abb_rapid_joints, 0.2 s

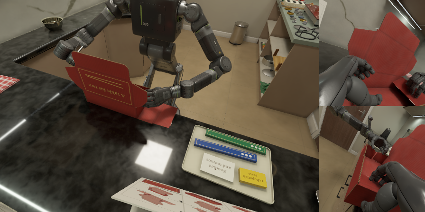R joints 46 36 -36 86 100 -76 -53, 480 -120 58, -6 34 -94, 13 94 33, 54, tips 15 12 124, 21 77 125, 4 85 125, -12 80 121, -27 91 109. L joints 22 45 -31 97 127 -23 -14, 510 133 89, 10 -95 -29, -95 0 -32, 50, tips 15 -14 125, 21 -79 126, 4 -80 125, -12 -80 122, -27 -82 110. Torso joints 291. Base. Camera 1055 417 621, -67 -23 -71, -37 93 4
T_ROB_R: MoveAbsJ [46.4,35.5,-36.1,85.6,99.7,-76.2,-53.1], vmax, fine, tool0;
T_ROB_R: g_MoveTo 54.0;
T_ROB_R: Set_thumb [15.3,11.7,124.4];
T_ROB_R: Set_index [20.7,76.8,125.4];
T_ROB_R: Set_middle [3.9,84.6,125.2];
T_ROB_R: Set_ring [-12.4,79.9,121.2];
T_ROB_R: Set_little [-27.4,90.5,108.8];
T_ROB_L: MoveAbsJ [22.5,44.6,-30.9,97.1,126.8,-23.3,-14.4], vmax, fine, tool0;
T_ROB_L: g_MoveTo 50.5;
T_ROB_L: Set_thumb [15.1,-14.0,124.6];
T_ROB_L: Set_index [21.2,-79.3,125.5];
T_ROB_L: Set_middle [3.9,-79.6,125.2];
T_ROB_L: Set_ring [-12.3,-80.2,121.7];
T_ROB_L: Set_little [-27.1,-81.7,109.7];
Set_torso [291.3];
Set_base [0.0,0.0,0.0];

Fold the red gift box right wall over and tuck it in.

T_ROB_R: MoveAbsJ [48.6,34.7,-38.4,83.5,98.6,-79.6,-52.7], vmax, fine, tool0;
T_ROB_R: g_MoveTo 42.9;
T_ROB_R: Set_thumb [15.2,19.6,124.4];
T_ROB_R: Set_index [20.7,73.2,125.4];
T_ROB_R: Set_middle [4.3,81.6,125.2];
T_ROB_R: Set_ring [-12.4,78.6,121.2];
T_ROB_R: Set_little [-27.3,90.7,108.9];
T_ROB_L: MoveAbsJ [22.3,44.1,-31.1,96.2,126.8,-23.9,-14.6], vmax, fine, tool0;
T_ROB_L: g_MoveTo 53.7;
T_ROB_L: Set_thumb [10.8,-10.3,124.4];
T_ROB_L: Set_index [21.2,-79.1,125.5];
T_ROB_L: Set_middle [3.9,-79.7,125.2];
T_ROB_L: Set_ring [-14.8,-78.8,121.6];
T_ROB_L: Set_little [-25.7,-81.7,109.8];
Set_base [-0.1,0.0,0.0];
